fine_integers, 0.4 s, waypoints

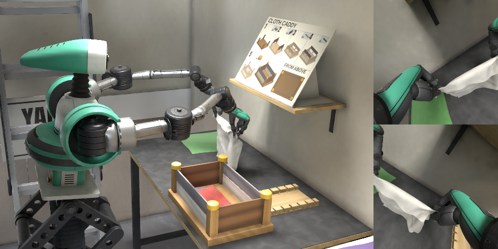R 704 54 994, 0 11 -99, 100 0 0, 0, tips 16 40 125, 25 49 125, 6 49 125, -10 43 56, -22 42 51. L 706 242 1018, 0 -7 -100, -100 0 0, 0, tips 13 -40 125, 24 -49 125, 7 -51 127, -10 -43 56, -22 -42 51. Base. Camera -191 -1497 1660, 37 87 -34, 92 -39 2
70389,5389,99383,-21682,-21598,-1278,0,1598,4019,12507,2533,4876,12527,602,4944,12535,-1041,4258,5594,-2196,4192,5102,70620,24190,101761,21821,-21865,733,0,1330,-4017,12504,2369,-4881,12527,676,-5110,12655,-1038,-4274,5588,-2189,-4156,5091,0,0,0

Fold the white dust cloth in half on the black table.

69994,5431,98712,-21678,-21604,-1276,0,2118,8133,10106,1629,2845,11479,384,2932,11248,-1055,4224,5611,-2138,4134,5121,70166,24219,101122,21807,-21883,729,0,2041,-8303,9999,1729,-2883,11491,340,-2921,11229,-1060,-4293,5575,-2143,-4158,5077,-2,-9,-2
